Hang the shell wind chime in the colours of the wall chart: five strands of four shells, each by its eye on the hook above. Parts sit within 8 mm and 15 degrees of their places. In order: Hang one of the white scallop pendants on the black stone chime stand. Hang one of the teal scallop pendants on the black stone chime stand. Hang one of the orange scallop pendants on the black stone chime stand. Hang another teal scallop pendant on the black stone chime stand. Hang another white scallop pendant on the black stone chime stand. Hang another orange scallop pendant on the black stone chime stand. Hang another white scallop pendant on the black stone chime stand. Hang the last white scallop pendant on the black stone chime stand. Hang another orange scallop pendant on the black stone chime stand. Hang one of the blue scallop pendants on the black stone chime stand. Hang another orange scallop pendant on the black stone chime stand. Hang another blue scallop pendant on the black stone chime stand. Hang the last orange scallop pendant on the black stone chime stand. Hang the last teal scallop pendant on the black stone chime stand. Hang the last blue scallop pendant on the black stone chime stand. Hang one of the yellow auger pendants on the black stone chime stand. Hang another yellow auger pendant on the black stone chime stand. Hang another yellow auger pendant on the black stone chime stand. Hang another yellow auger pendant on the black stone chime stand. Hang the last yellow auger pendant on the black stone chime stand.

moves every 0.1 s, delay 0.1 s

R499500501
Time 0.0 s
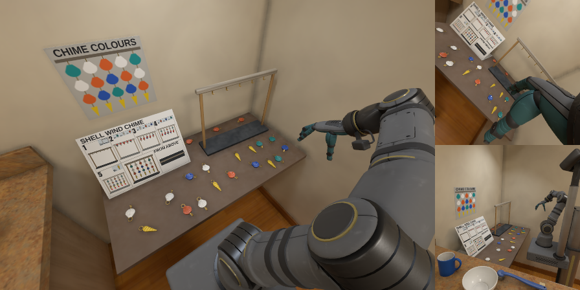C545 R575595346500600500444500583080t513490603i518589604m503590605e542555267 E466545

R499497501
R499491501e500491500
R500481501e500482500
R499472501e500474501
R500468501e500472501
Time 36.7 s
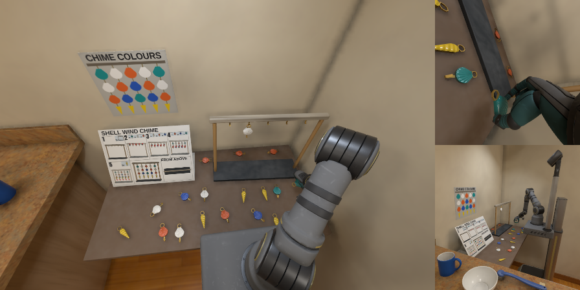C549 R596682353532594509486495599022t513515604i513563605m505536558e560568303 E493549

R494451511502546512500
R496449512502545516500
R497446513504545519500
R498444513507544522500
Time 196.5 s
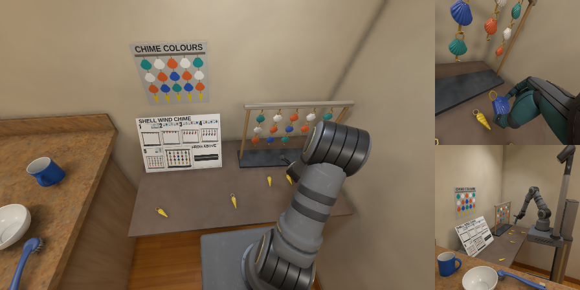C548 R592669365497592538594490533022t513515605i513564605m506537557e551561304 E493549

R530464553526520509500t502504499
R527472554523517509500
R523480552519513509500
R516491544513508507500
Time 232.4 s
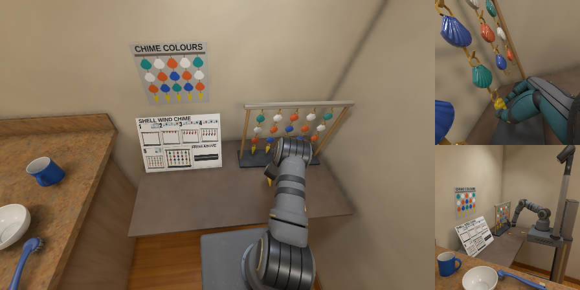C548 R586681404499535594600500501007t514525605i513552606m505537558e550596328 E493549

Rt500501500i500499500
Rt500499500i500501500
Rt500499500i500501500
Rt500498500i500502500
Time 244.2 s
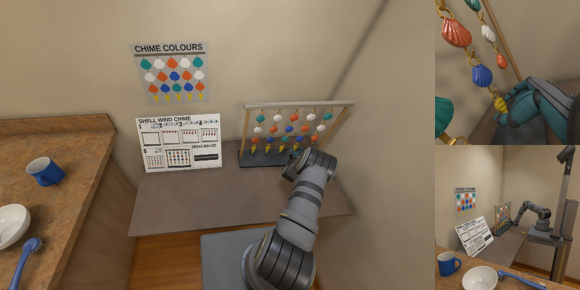C548 R605681404496531595600498505019t513518604i513561605m505537562e567602322 E493549

R498491463491506498500
R495489452483511496500
R493490446474516495500
R491492444468518496500
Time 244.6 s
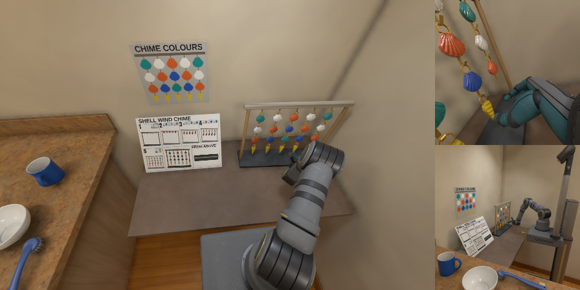C548 R604678392504542591600496498019t513517604i513562605m505537562e566593320 E493549

R490495446464517498500
R491498448461514501500
R492501451461509504500e477467487
R494503453461505506500e483473487
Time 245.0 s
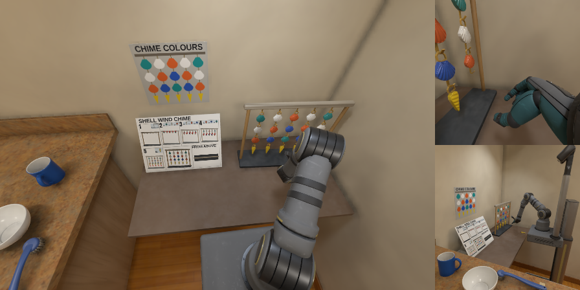C548 R602678373520574564598489482019t513517604i513562605m505537562e556578317 E493549

R495504455463500507500e490479487
R497506456464496508500
R498509458465493508500
R499512459466490508500
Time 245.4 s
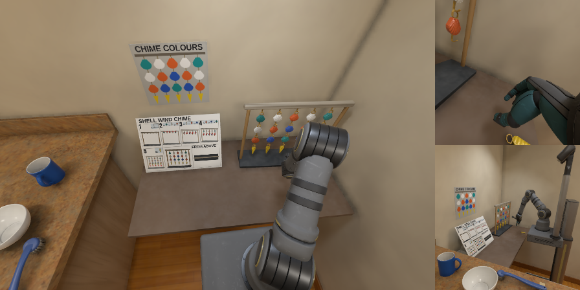C548 R601680356514595528599490487019t513517604i513562605m505537562e552570313 E493549

R500516463467489508500
R500520467470489508500
R500523474475492506500
R500523481482494504500
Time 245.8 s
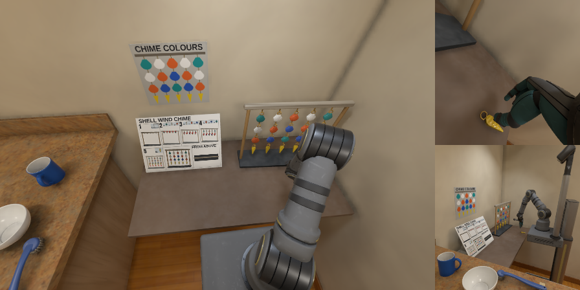C548 R600686343503600493600497501019t513517604i513562605m505537562e554569312 E493549

R500517489489497502500
R500509495495498501500
hold
hold
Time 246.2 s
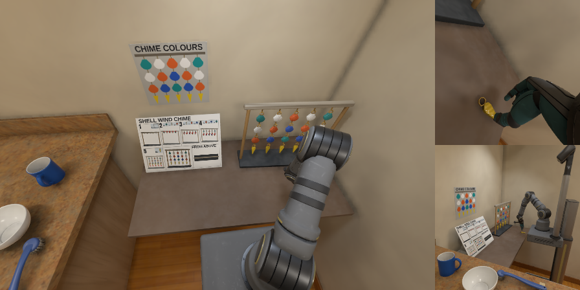C548 R600691338501598480600500505019t513517604i513562605m505537562e557574315 E493549

hold
R501509500
R501518499
R501525499
R500525498
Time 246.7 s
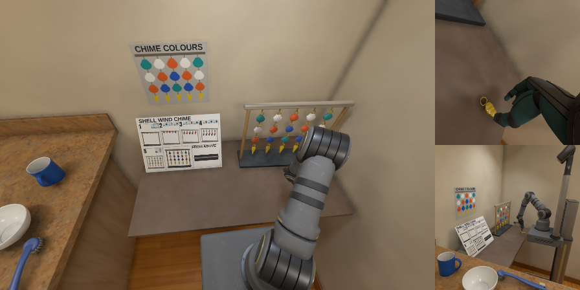C548 R600694338501598480600500505019t513517604i513562605m505537562e557576316 E493549

R500520498
R500515498
hold
R500504500
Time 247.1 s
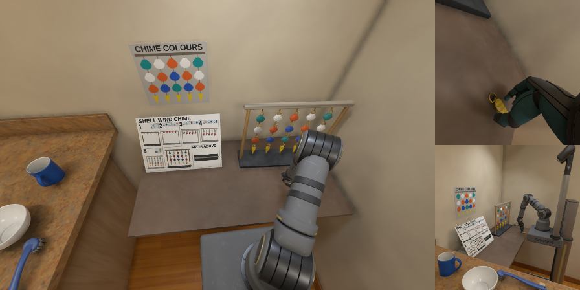C548 R600701338501598480600500505019t513517604i513562605m505537562e558581319 E493549

hold
hold
Rt500503500i500497500
Rt500505500i500495500
hold
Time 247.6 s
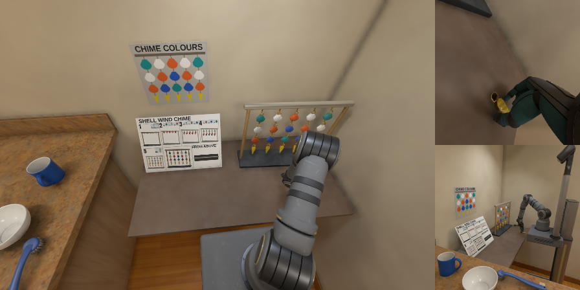C548 R600702338501598480600500506016t513519604i513560606m505537562e558582320 E493549

Rt500505500i500494500
Rt500504500i500494500
Rt500504500i500494500
R500501500t500504500i501493500
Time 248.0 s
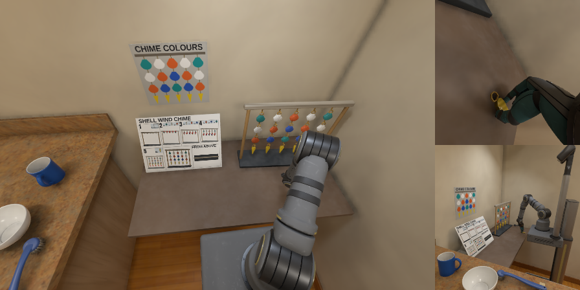C548 R600702338501598480600500506009t513524605i512555606m505537562e558582320 E493549

Rt499500500i501496499
Rt500503499i501493498m500500499
Rt500504499i501494498m500500498
Rt501506499i501494499m500500497
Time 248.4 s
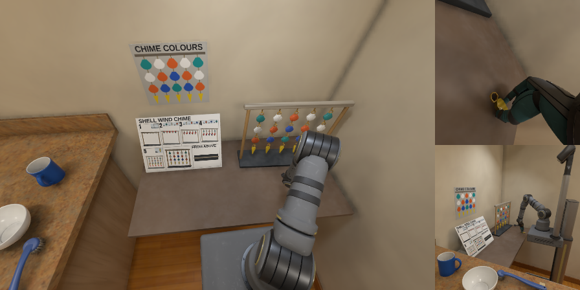C548 R600702338502598480600500506008t513524605i513553606m505537561e558582320 E493549

hold
Rm500500498
Rm500500498
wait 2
R500490502
R500479504501501500500
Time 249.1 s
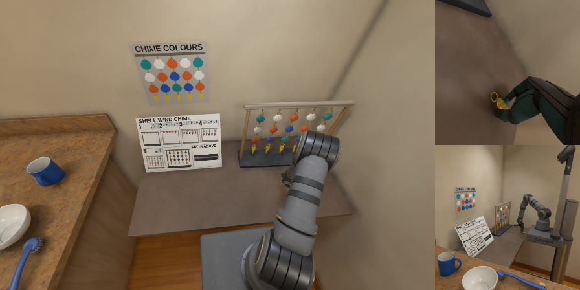C548 R600702338502598480600500506008t513525605i513553606m506537558e558582320 E493549

R503464513509506498500
R506457522518512495500
R510458531526518491500
R512465537531520489500
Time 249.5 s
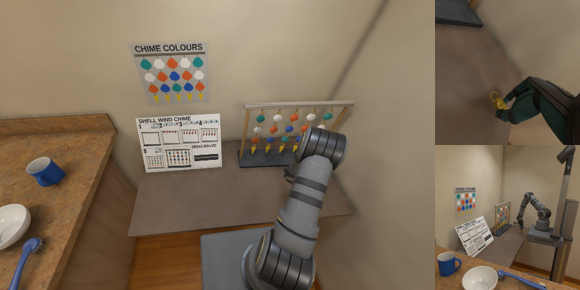C548 R601692341503599488600497500008t513525605i513553606m506537557e556575316 E493549

R514473540533517487500
R516479541533513486500
R518483541533506486500e495510510
R520486541533500487500
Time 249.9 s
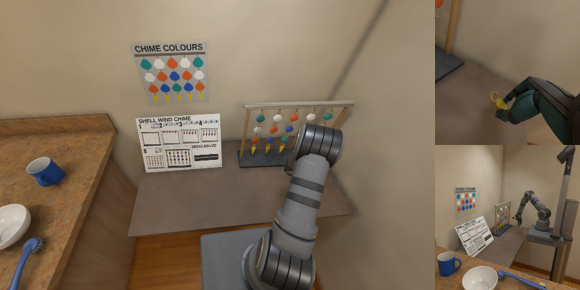C548 R607681357520594527596487475008t513524605i513553606m506537557e551573317 E493549

R522487541532493490500
R524488542530488494500
R526488544526482499500
R528489547522479504500
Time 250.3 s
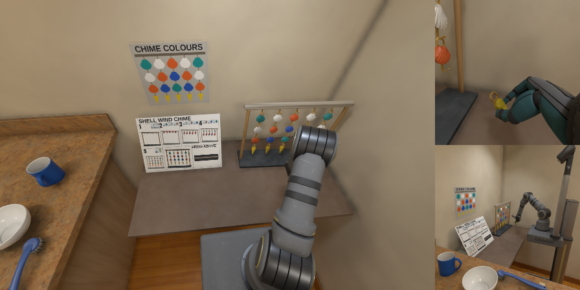C548 R615676372526576559596485477008t513524605i513553606m506537557e556578318 E493549

R528492550514479508500
R526494551507482510500
R520499545502487508500
R513501535500492506500
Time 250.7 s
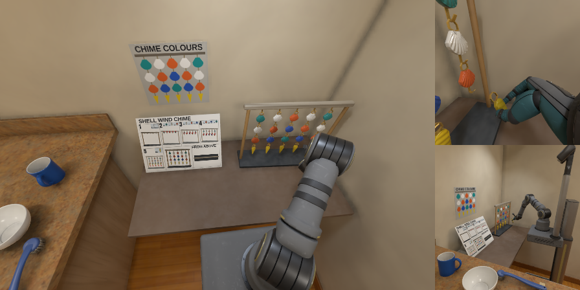C548 R622674387507567574600494495008t513525605i513553606m506537557e564582316 E493549

R507503520
R502501510
hold
hold
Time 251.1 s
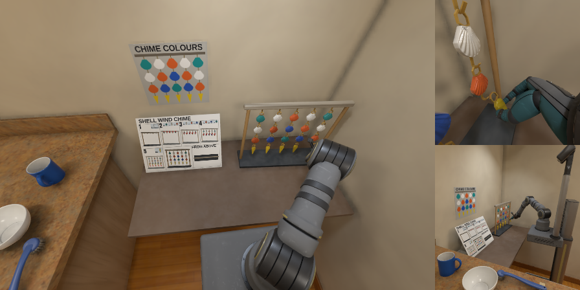C548 R625674396499567574600500502008t513525605i513553606m506537557e568588317 E493549

hold
R501502502499499499500
R502503505
R502504507
R501504508
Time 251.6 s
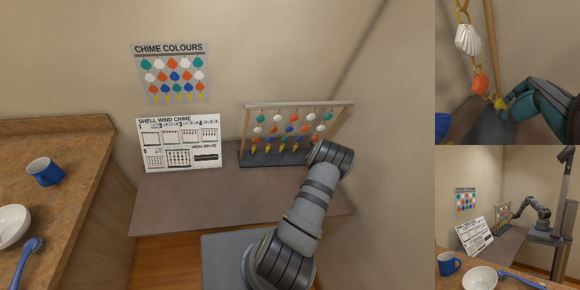C548 R626675397499567574600499503008t513525605i513553606m506537557e568588317 E493549

R500505507
R499506508
R499508508
R499510507501499500500t502505499
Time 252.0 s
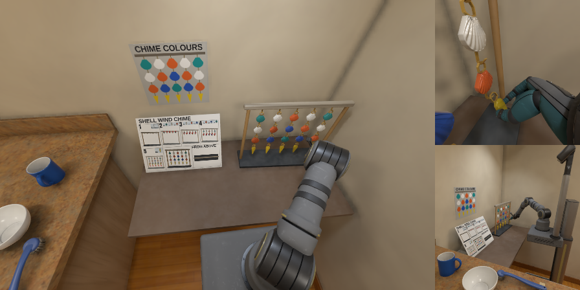C548 R626676400499568574600499503008t513525605i513553606m506537557e567591319 E493549

R500511506507499500500
R500510506514499500500
R501508506520500501500
R500506506522500501500
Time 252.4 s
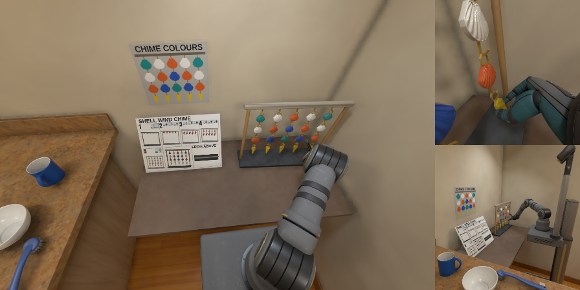C548 R626680403498561579600498504008t515524605i513552606m506537557e572598318 E493549

R500505505521500502500
R499503505518499501500
R499502503512499501500
hold
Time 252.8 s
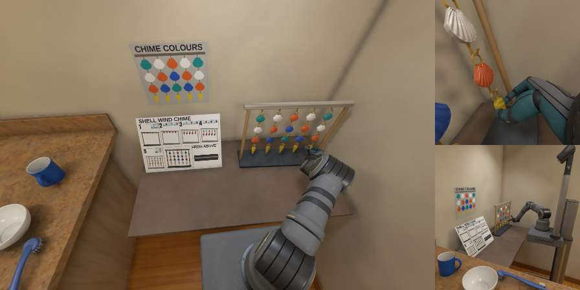C548 R626681405497543590600499503008t515524605i513552606m506537557e576604316 E493549

hold
R500500501501500500500t499506498
hold
hold
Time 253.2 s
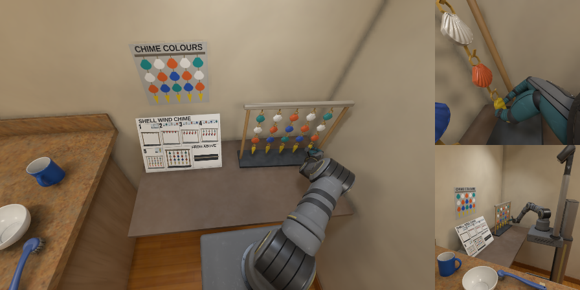C548 R626681405497538593600499504008t515524605i513552606m506537557e577607315 E493549

hold
Rt500503499i500498499
Rt501500500i500499500
Rt500499500i500501500
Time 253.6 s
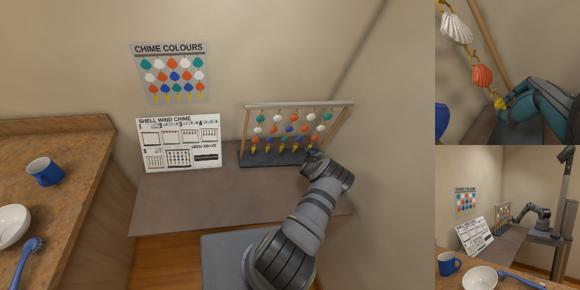C548 R626681405497537593600499504008t514524604i513553606m506537557e577607315 E493549

Rt500498500i500502500
Rt500498500i500502500
Rt500497500i500503500
Rt500493500i500508499m500500502
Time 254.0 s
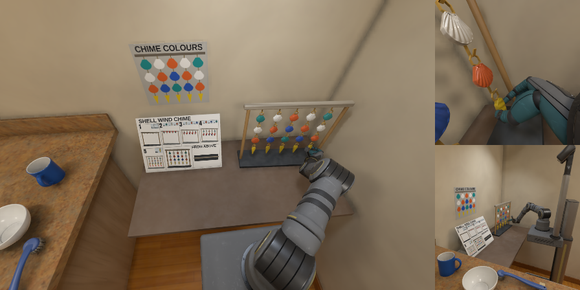C548 R626681405497537593600499504011t514522605i513555606m506537557e577607315 E493549

Rt499495500
Rt499497500i500504500
Ri500501500m500500503
R500497495t499500500
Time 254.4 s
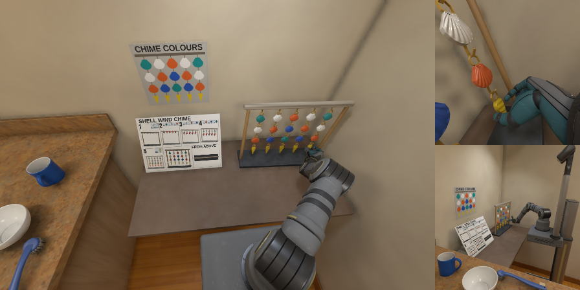C548 R626681405497537593600499504020t514517605i513562605m506537559e577607315 E493549

R500493486
R500483474
R501469463m500500501
R502453457500499500500
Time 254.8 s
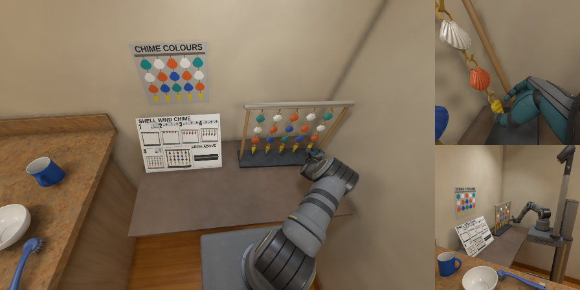C548 R626679401497537593600499504019t513517605i513561605m506537562e578603313 E493549

R503438456500498500500
R503427460500497500500t500495500i500506500
R503421466t500489500i500511500
R502418471t500486500i500514500
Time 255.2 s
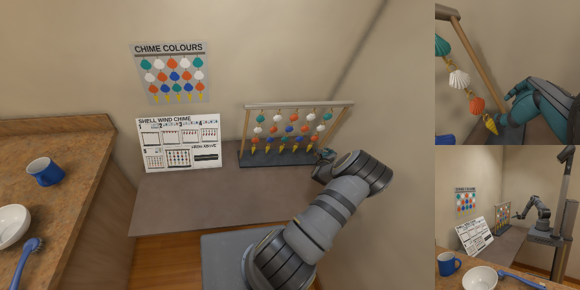C548 R626661387496537593600499505021t513516605i513563605m506537562e578582303 E493549

R501417474501500500500
R501419477
R500424480500501500500
R500435483499502500500
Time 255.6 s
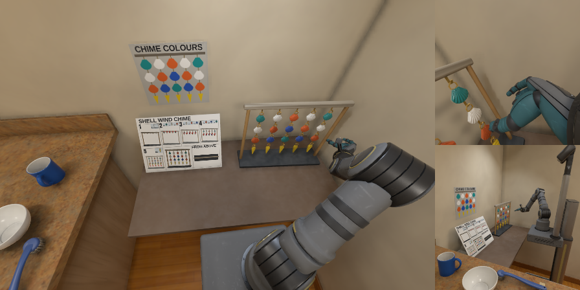C548 R627630377495537593600499506041t513503605i513576605m506537562e566559288 E493549

R499449488
R500466492
R500482496
hold
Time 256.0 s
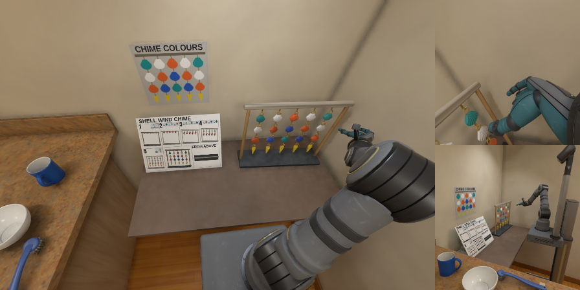C548 R627615373497537593600499504042t513502605i513577605m506537562e558554282 E493549

hold
hold
hold
hold
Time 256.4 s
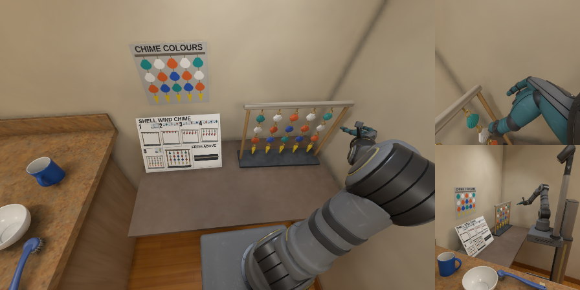C548 R627613372497537593600499504042t513502605i513577605m506537562e557553282 E493549

hold
hold
hold
hold
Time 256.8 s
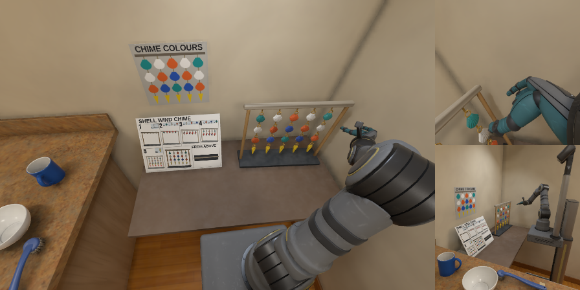C548 R627613372497537593600499504042t513502605i513577605m506537562e557553282 E493549

hold
hold
hold
hold
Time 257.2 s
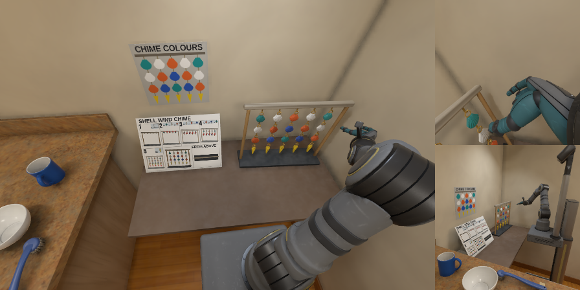C548 R627613372497537593600499504042t513502605i513577605m506537562e557553282 E493549

done
